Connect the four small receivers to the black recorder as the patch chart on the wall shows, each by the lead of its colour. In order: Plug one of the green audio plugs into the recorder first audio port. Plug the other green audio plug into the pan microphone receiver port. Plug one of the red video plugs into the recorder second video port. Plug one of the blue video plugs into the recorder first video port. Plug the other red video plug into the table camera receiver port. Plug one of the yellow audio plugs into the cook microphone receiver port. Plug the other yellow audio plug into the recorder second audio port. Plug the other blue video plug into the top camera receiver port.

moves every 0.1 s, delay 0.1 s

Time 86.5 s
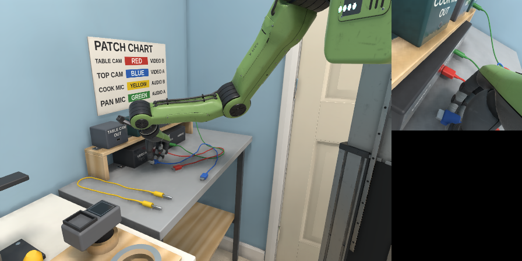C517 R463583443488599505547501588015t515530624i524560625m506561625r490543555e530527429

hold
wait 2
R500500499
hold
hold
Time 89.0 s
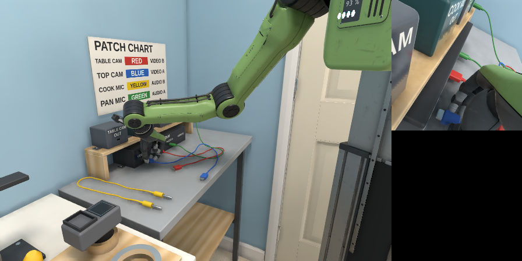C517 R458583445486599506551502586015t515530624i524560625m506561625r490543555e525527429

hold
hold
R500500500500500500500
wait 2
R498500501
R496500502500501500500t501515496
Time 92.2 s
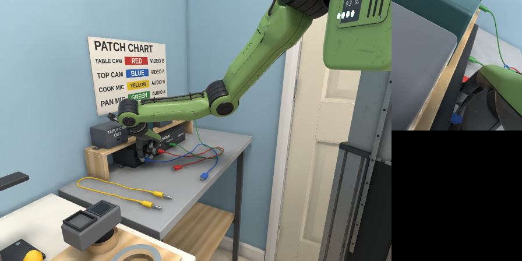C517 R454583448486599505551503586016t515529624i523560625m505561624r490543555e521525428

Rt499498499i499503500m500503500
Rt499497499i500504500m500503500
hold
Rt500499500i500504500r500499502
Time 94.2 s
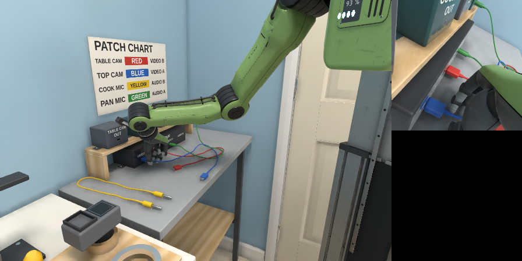C517 R461585444486599505547502588011t515534624i523558625m506561625r490540566e529529429

Rt500504500i500495500m500496500
Rt500504500i500495500m500495500
Rt500504500i500494499m500495500
Rt500505500i500499500m500495500
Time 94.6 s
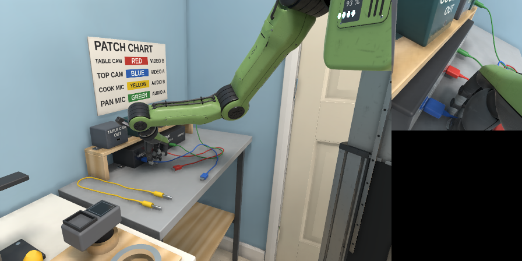C517 R461585444486599505547502588002t515538624i524554626m506556625r490540566e529529429

Rt500506500m500495500
Rt500507499m500494499
R499500500t500503499m500493499
R498500501t500509497i499493498m499495497r500500499
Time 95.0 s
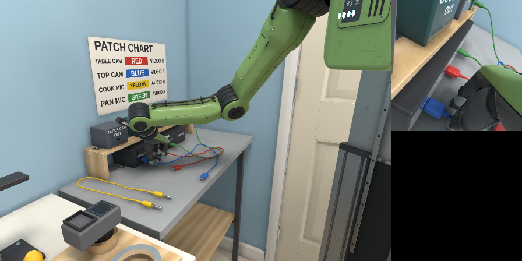C517 R461585444486599505547502588000t515540626i524555626m507552627r490540566e529529429

R497499502t501514495i498490497m499494496r500500497
R495499502t501516495m499494496
R493499503t502517494i497491497m499493496r500500497
R492499503t502518493i497490496m499492496r500500497
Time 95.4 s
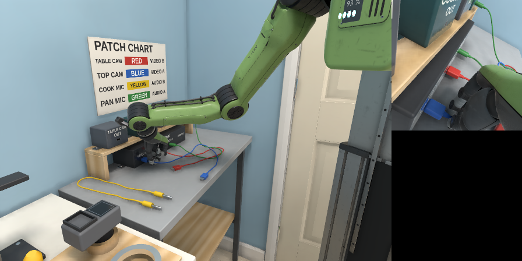C517 R461585444486599505547502588000t514541625i524552626m506551625r490540563e528528429

R492499504t503520492i497489495m499491495
R493499503t504521491i497488495m500490495r500500497
Rt505523490i497487494m500489494r500500497
hold
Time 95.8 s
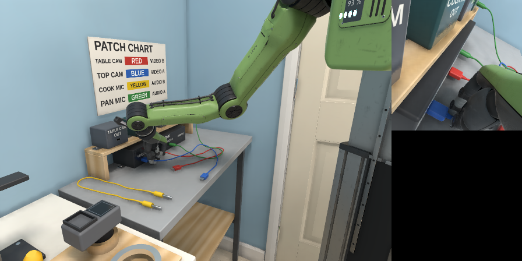C517 R460585445487599505547502588000t512543624i523552626m506550625r490540560e527528429

Rr500501498
Rr500501498
Rt505522490i497487495
R498498500t504512494i499495497m500497496r500500501
R501498498t503494499i501508499m500510499r500499505
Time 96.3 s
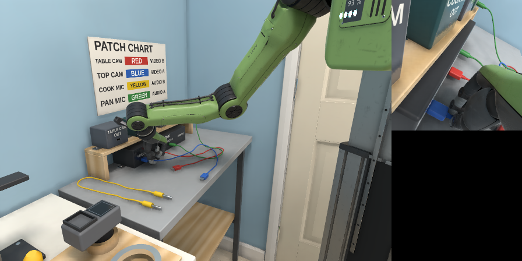C517 R460585445487599505548502588000t513544624i524552626m506551625r490541557e527528429

R501498498t502481501i500512499m500517500r500498507
R501497499t502477502i501517500m500519501r500499506
R504491498501500500500t501481501i499514500r500500505
R508485496502499499500t500493500m500505500
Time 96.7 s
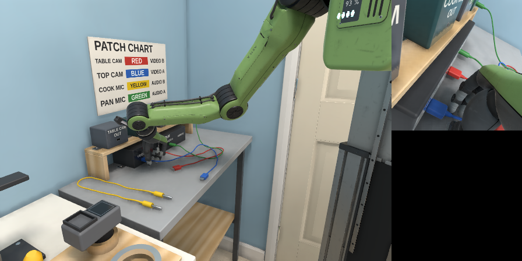C517 R461583444486599506547502588026t515526625i524566625m506568625r490540564e529528430

R513483495502495499500i499503500m500501500
R517485495502491499500
R519489496502488498500t500501500
R518493496502487498500i500499500
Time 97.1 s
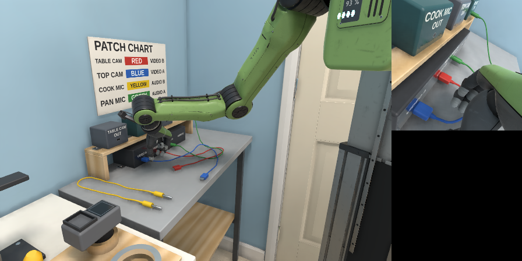C517 R467577442486599508539498592034t515522624i523572625m506571625r490540566e536529435

R518495495501486497500
R517495494501487497500
R510497496501492498500
R503499499
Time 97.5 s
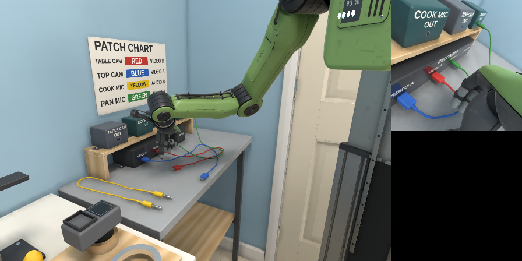C517 R474574440488599507521496598034t515522624i523571625m506571625r490540566e543528440

R500500499500500500500
hold
B500500501
R500500500 B500500511
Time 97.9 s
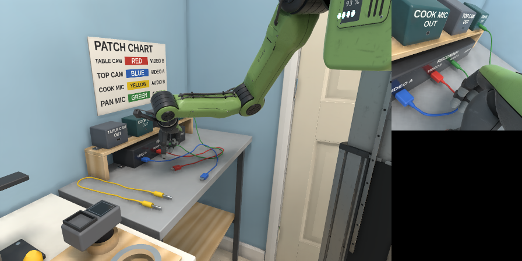C517 R475574440489599507519496598033t515522624i523571625m506571625r490540566e543528440

B500500527
R499500499 B500500539
B500500537
B500500523
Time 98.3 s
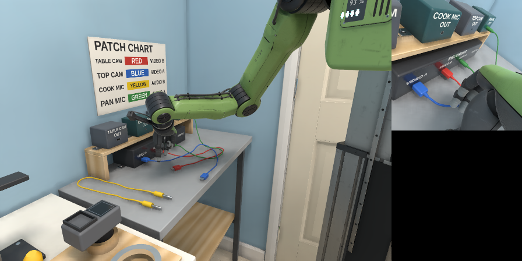C517 R468574429488599506511496599033t515522624i523571625m506571625r490540566e536528435

hold
hold
hold
hold
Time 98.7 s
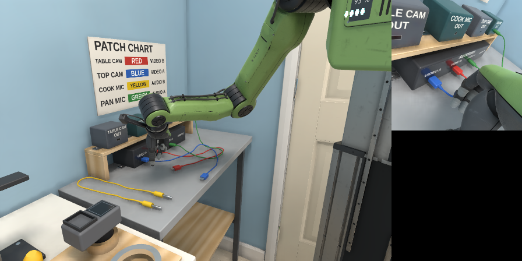C517 R467574426488599505508496600033t515522624i523571625m506571625r490540566e535528434

hold
R500499500
R500494500e500494500
R500486500e500486500
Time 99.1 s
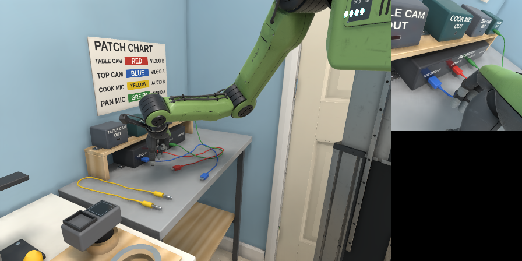C517 R467574426488599505508496600033t515522624i523571625m506571625r490540566e535528434

R500479500e500480500
R501476500e500478501
R500478500e500478500
R500485500e501483499
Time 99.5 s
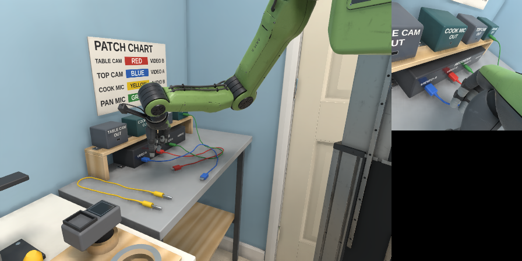C517 R467565426488599506508495600033t515522624i523571625m506571625r490540566e535518434

R500494500e501492499
hold
hold
hold
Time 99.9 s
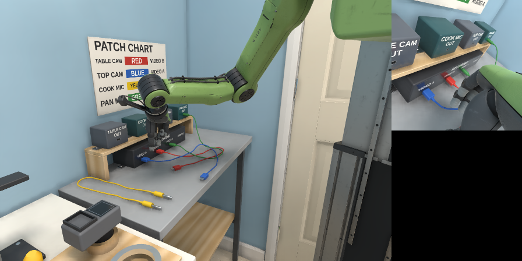C517 R467562426488599505508496600033t515522624i523571625m506571625r490540566e535516434

hold
R506505511502493501500
R511512523504487501500
R514514525504484501500
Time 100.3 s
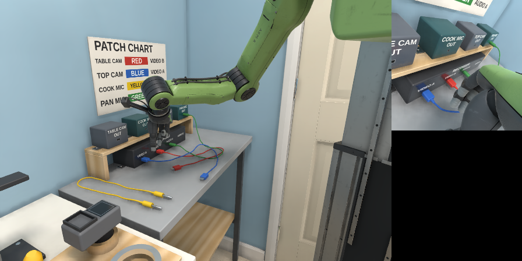C517 R469565431487599507499493600033t515522624i523571625m506571625r490540566e539514440

R514513522503484500500
R515511517502484499500
R515510514502484499500
R517509511501484498500
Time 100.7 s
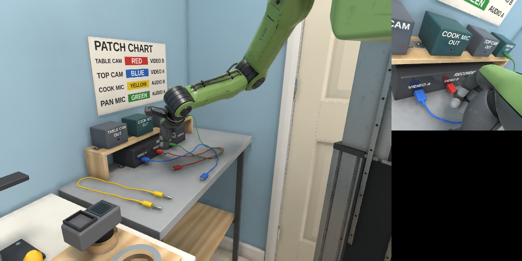C517 R475570439486599508475489596033t515522624i523571625m506571625r490540566e548505451

R518509509500484498500
R518508507499484497500
R519508504499484496500
R521508501498484495500
